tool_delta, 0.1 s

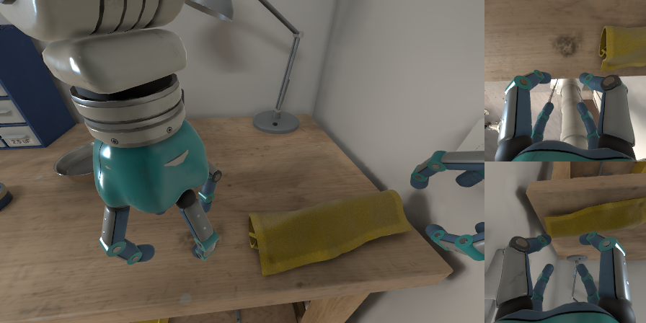R 231 166 150, 0 82 58, -73 -39 56, 60, tips 0 -36 123, 37 0 123, 0 37 123, -37 0 123. L -71 187 139, -1 100 8, 67 -5 74, 60, tips 0 36 123, 36 0 123, 0 -37 123, -37 0 123. Base. Camera 318, 0 59 81, 100 0 0

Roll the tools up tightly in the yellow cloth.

done
